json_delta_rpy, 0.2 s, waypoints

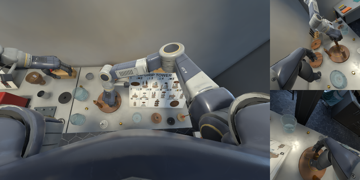R 311 122 134, 25 -8 -96, -93 27 -26, 30, tips 14 24 124, 24 69 125, 6 70 125, -10 41 66, -21 39 59. L 402 372 313, 2 -5 -100, -33 94 -5, 44, tips 15 -17 124, 24 -76 125, 6 -76 125, -10 -41 66, -21 -39 60. Base. Head -3 66. Camera 93 0 766, 41 -2 -91, -5 -100 0

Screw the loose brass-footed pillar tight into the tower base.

{"right": {"position": {"x": 0.8, "y": -0.2, "z": -0.1}, "rotation": {"roll": 0.0, "pitch": 0.2, "yaw": 28.4}, "thumb": {"thumb_x": 0.1, "thumb_y": -0.2, "thumb_z": 0.0}, "index": {"index_x": 0.0, "index_y": -0.1, "index_z": 0.0}, "middle": {"middle_x": 0.0, "middle_y": 0.1, "middle_z": 0.0}, "ring": {"ring_x": 0.0, "ring_y": 0.0, "ring_z": -0.5}, "little": {"little_x": 0.3, "little_y": 0.1, "little_z": -0.5}}, "left": {"position": {"x": 0.0, "y": -0.1, "z": 0.2}, "thumb": {"thumb_x": 0.2, "thumb_y": 0.6, "thumb_z": 0.0}, "index": {"index_x": 0.0, "index_y": 0.2, "index_z": 0.0}, "ring": {"ring_x": -0.1, "ring_y": 0.3, "ring_z": -0.5}, "little": {"little_x": 0.5, "little_y": 0.0, "little_z": -0.6}}}
